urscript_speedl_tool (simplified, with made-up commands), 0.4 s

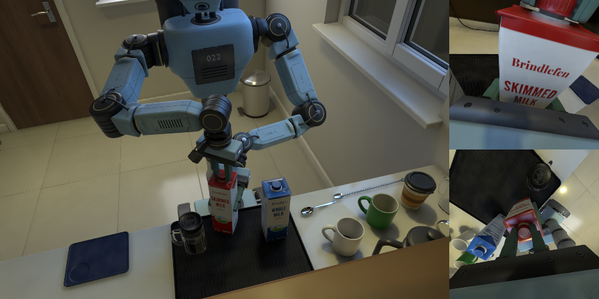R -53 646 607, 0 100 -1, -89 0 46, 26. L -60 764 595, -29 33 -90, -96 -3 29, 67. Camera 917, -5 67 74, 100 7 0

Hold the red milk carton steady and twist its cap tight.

right: speedl(in_tool([-0.001, 0.002, -0.001, 0.01, -0.01, 1.30]), a=5)
right: rq_move(200)
left: speedl(in_tool([0.000, 0.000, 0.000, 0.00, 0.00, 0.00]), a=5)
left: rq_move(105)
